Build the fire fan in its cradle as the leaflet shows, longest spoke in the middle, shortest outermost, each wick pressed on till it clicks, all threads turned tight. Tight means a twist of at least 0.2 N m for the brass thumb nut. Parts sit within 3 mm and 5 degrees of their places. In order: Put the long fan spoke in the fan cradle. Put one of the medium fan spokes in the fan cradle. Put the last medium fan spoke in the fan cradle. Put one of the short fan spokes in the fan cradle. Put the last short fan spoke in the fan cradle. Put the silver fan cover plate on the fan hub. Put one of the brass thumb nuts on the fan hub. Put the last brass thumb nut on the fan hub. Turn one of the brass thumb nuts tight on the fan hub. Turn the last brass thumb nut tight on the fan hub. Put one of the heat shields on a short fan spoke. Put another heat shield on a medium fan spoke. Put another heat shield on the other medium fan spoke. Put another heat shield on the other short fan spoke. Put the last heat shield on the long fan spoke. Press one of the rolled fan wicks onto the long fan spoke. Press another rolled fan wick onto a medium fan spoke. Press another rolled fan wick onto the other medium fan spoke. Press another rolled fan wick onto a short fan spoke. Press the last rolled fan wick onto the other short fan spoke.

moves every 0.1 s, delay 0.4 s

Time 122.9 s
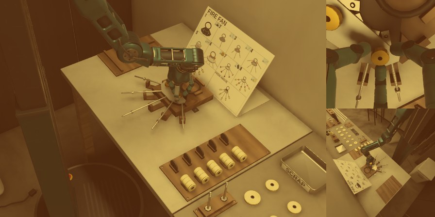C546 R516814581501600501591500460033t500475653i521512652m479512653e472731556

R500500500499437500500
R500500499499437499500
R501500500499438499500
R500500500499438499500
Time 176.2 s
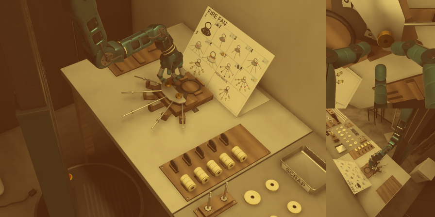C546 R506808600498599513403495524034t500475652i522513653m478512653e440742553

R499511498
R500504499500498500500
hold
hold
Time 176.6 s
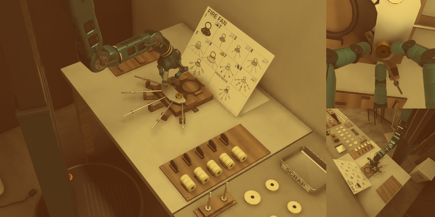C546 R505812598500600501405500470034t500475652i522513653m478512653e438742551

R499500499500503500500t500503500i497498500m503498500
R499500499500507500500t500505500i495497500m505497500
R499500499500514500500
R500499500500522500500t500505500i496497500m504498500
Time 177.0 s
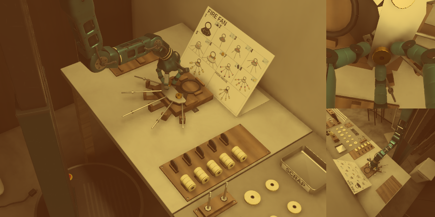C546 R505814598500600500406500466034t500475652i522513653m478512653e438742551

R500500501500532501500t500504499i495497498m505497498
R500500501500541501500t500508496i489494494m511494494
R500500501500550500500t500512494i483490490m517490490
R500500500500557500500i484491491m516491491
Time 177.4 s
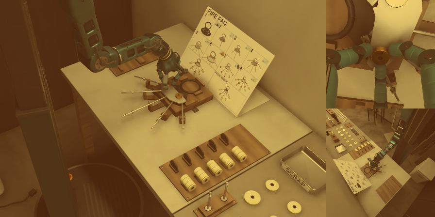C546 R504814597500600500401500484024t500479653i518510653m482510653e439742552

R501499500500560500500t500513494i484491491m517490491
R501499500499560500500i484490490m517490490
R501499500499560501500t500514493
R501499500500561501500
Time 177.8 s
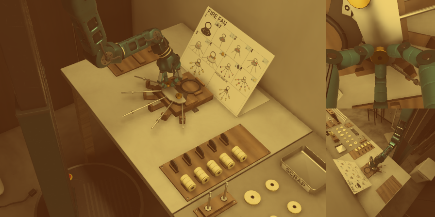C546 R504814597500600501413499550020t500481652i516509652m484509652e445740559

R501499500500561501500
R500499500500560501500
R500499500500560501500
R500499500500561501500
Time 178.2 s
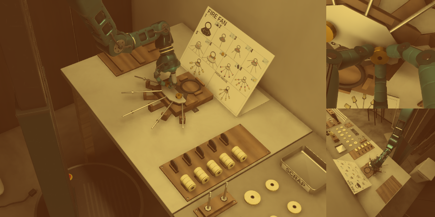C546 R504814598500600501470500595020t500481652i516509651m485509652e457734571

R500499499501561501500
R500499499501560501500
R499499499500560500500
R499499500500560500500
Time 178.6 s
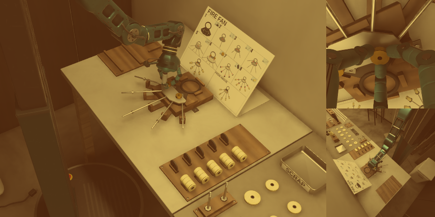C546 R505814598501600500552500585020t500481652i515509651m485509652e469727575

R499499500501560500500
R500499500501560500500
R500499500501561500500
R500499500501561500500
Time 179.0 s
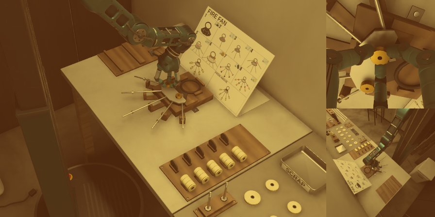C546 R505814597500600499600500506020t500481652i515509651m485509652e470729568

R500499500500560500500
R499499500500560499500
R499499500500560499500
R499499500500559499500
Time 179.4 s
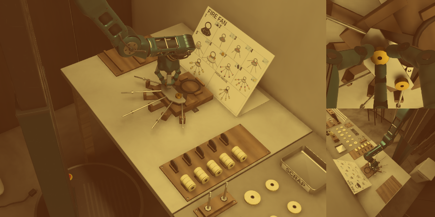C546 R505814597500600500569500428020t500481652i515509651m485509652e460736558

R500499501500555499500
R500499501500551499500
R500499501502546498500
R500499500503540496500
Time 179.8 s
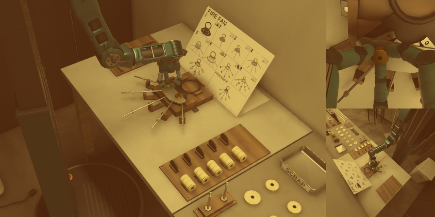C546 R505814597499600500502500400020t500481652i515509651m485509652e446741552

R500499500503528496500
R501499501501514497500i484490491m517489490
R501499501t500512494i487491493m514491492
Rt500513494i485490492m516490491
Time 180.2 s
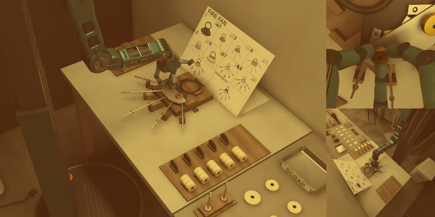C546 R504814597500600502437501422020t500481652i516509651m485509652e437742549

Rt500514493i484490491m516489490
R501499501499498501500t500507497i492495496m509494496
R502499501497495503500t500499500i499500500m501500500
R502499501497489503500i501500500m499500500
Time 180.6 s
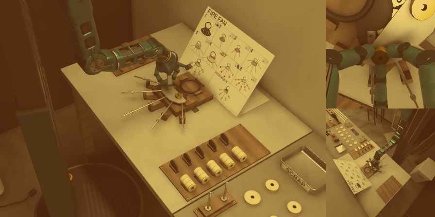C546 R504814597504600503423505436020t500481652i516509652m485509652e435742548

R501499501498481502500t500498500i501501500m499501500
R500500500499471501500t500498500i501501499m499501499
R500501499499462500500t500497500i501501499m498501499
R500501499500452500500t500499500
